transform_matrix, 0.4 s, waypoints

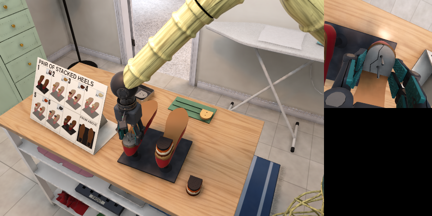R 831 -96 1006, 0 0 -100, 98 -20 0, 56. Base. Camera 582 482 1693, 16 -73 -67, -98 -21 -1
matrix: 0.195 0.981 0.000 0.831 0.981 -0.195 -0.001 -0.096 -0.001 0.000 -1.000 1.006; gripper: 0.056
base: 0.000 0.000 0.000

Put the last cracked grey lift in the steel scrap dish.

matrix: 0.195 0.981 0.000 0.830 0.981 -0.195 -0.003 -0.096 -0.003 0.000 -1.000 1.018; gripper: 0.048
